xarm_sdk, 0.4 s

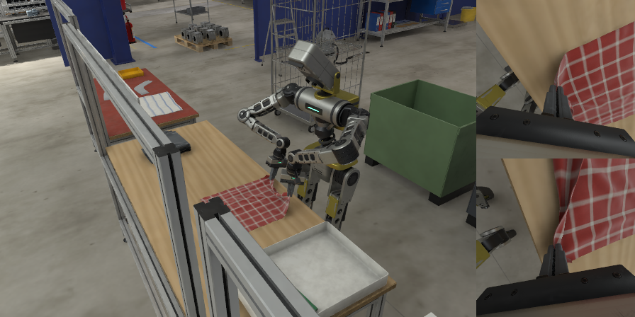R 265 -139 825, 34 -4 -94, 93 -10 34, 2. L 347 106 895, 9 -8 -99, 73 -67 12, 2. Base. Camera 1315 1222 1977, -45 -73 -51, -83 55 -6
right.set_servo_cartesian([264.9, -139.2, 824.8, 160.1, 0.0, 83.6])
right.set_gripper_position(15)
left.set_servo_cartesian([347.1, 106.2, 894.5, 173.0, -0.3, 47.2])
left.set_gripper_position(15)
base.move(0.0, 0.0, 0.0)

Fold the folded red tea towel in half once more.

right.set_servo_cartesian([264.9, -139.3, 824.8, 160.2, 0.0, 83.6])
right.set_gripper_position(23)
left.set_servo_cartesian([325.7, 119.7, 867.7, 178.4, 0.0, 40.6])
left.set_gripper_position(3)
